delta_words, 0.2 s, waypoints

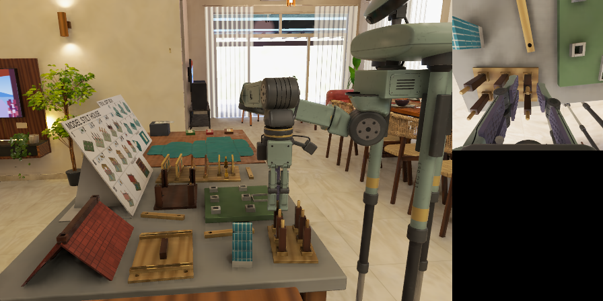R 113 297 710, 0 100 0, 4 0 100, 30. Base. Camera 384, 0 24 97, 100 2 0

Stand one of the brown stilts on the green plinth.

R right 1 down 21 tipaway 0 B500500500
